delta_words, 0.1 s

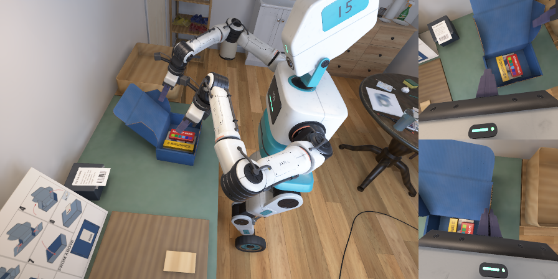R -146 662 827, -37 93 5, 13 0 99, 2. L -42 614 591, -41 90 11, 27 0 96, 0. Base. Camera 826, 8 74 66, 99 -11 0

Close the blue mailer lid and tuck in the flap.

R right 5 up 2 tipleft 3 close 2 L left 7 up 13 away 7 tipaway 1 tipleft 2 open 1
